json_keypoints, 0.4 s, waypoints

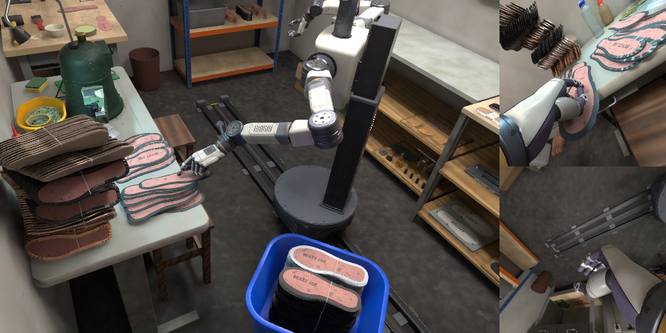R 466 -563 884, 93 -21 -31, -31 7 -95, 20, tips 15 29 124, 21 65 125, 4 64 125, -12 65 121, -27 68 109. L 322 669 755, 17 25 -95, -54 -78 -31, 0, tips 33 -78 95, 29 -108 122, 6 -40 64, -10 -38 59, -22 -38 54. Base. Camera -276 1535 1706, 31 -69 -65, -89 -45 6
{"right": {"points": [355.3, -537.2, 921.9, 472.6, -564.1, 903.3, 460.2, -561.2, 865.0], "thumb": [15.0, 29.1, 124.0], "index": [20.6, 64.6, 125.3], "middle": [4.4, 64.3, 124.7], "ring": [-12.4, 65.4, 121.3], "little": [-27.4, 67.5, 109.2]}, "left": {"points": [300.9, 638.2, 868.9, 316.5, 661.0, 751.7, 327.3, 676.6, 757.9], "thumb": [33.0, -77.8, 94.6], "index": [28.6, -108.2, 122.1], "middle": [5.5, -40.3, 63.9], "ring": [-9.6, -37.6, 58.6], "little": [-21.9, -37.6, 54.3]}, "base": [0.0, 0.0, 0.000]}

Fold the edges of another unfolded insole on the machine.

{"right": {"points": [355.7, -537.2, 922.0, 472.9, -564.1, 903.3, 460.5, -561.2, 864.9], "thumb": [15.0, 29.2, 124.0], "middle": [4.4, 64.4, 124.6], "ring": [-12.6, 65.6, 121.4], "little": [-28.2, 66.9, 110.0]}, "left": {"points": [292.0, 625.0, 922.5, 307.4, 647.4, 805.2, 318.3, 663.0, 811.3], "thumb": [32.9, -77.7, 94.8], "index": [28.7, -109.0, 121.6], "middle": [5.5, -40.3, 63.6], "ring": [-9.7, -37.4, 58.7], "little": [-21.7, -37.5, 54.5]}, "base": [0.2, -0.1, 0.000]}
